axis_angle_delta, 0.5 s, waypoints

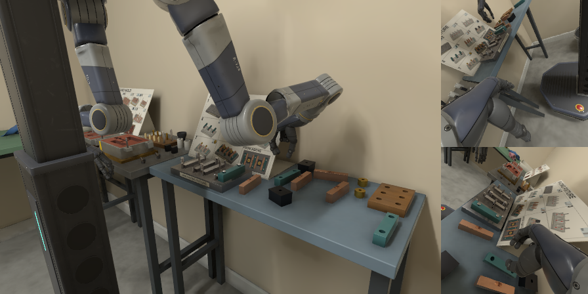R 466 -209 924, 0 4 -100, 8 100 4, 31, tips 15 24 124, 24 70 125, 7 70 125, -10 40 66, -21 39 59. L 53 321 837, 0 0 -100, -70 71 0, 96, tips 15 12 123, 21 -106 124, 4 -106 125, -13 -107 122, -28 -104 102. Base. Camera -251 -640 1203, 68 67 -30, 69 -72 -4

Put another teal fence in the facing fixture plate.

right position: 3.0 -3.4 -3.5; rotation: -0.21 -0.12 -0.97 1.2; gripper: 3.1; thumb: 0.0 0.0 0.0; index: 0.0 0.0 0.0; middle: 0.0 0.0 0.0; ring: 0.0 0.0 0.0; little: 0.0 0.0 -0.1
left position: 0.0 0.0 0.0
